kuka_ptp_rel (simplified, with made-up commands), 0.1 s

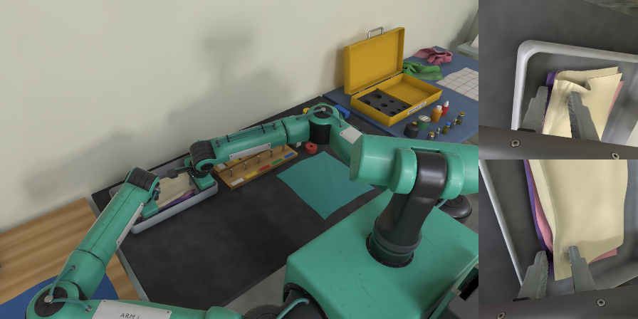R joints 92 8 -99 78 72 -75 -16, 694 58 884, 37 1 -93, 93 1 37, 26. L joints 83 46 -86 97 -113 75 -36, 693 249 885, 38 -1 -93, 93 2 38, 26. Torso joints 560. Base. Camera -89 434 1748, 61 -44 -65, -59 -81 0

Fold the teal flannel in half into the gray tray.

R: PTP_REL {A1 0.25, A2 0.06, A3 0.26, A4 0.18, A5 0.53, A6 -0.52, A7 -0.14}
L: PTP_REL {A1 0.34, A2 0.00, A3 0.14, A4 0.04, A5 0.79, A6 0.67, A7 -0.45}
